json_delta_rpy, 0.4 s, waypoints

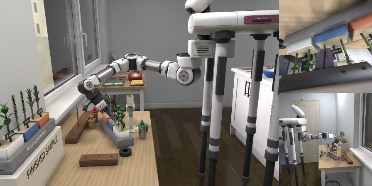R 635 101 108, -53 -22 -82, 39 -92 0, 4. Base. Camera 320 1207 539, 15 -96 -25, -99 -15 -3

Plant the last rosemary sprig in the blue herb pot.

{"arm": {"position": {"x": 0.0, "y": 0.5, "z": -9.1}, "rotation": {"roll": 0.1, "pitch": -0.1, "yaw": 0.0}, "grip": 0.05}}
